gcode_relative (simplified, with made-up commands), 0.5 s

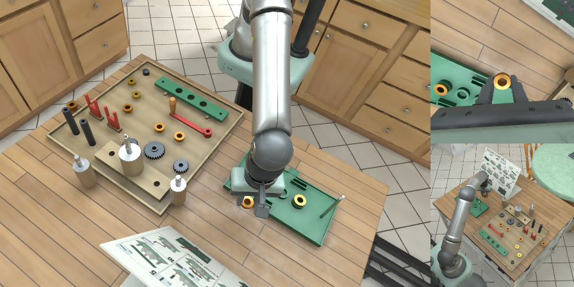R 596 294 76, 0 0 -100, 54 -84 0, 30. Base. Camera 924 331 718, -54 -25 -81, -54 84 10

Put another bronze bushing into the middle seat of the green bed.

G91 G1 X-92.7 Y54.4 Z-5.9 A0.0 B0.0 C0.0 S0.0
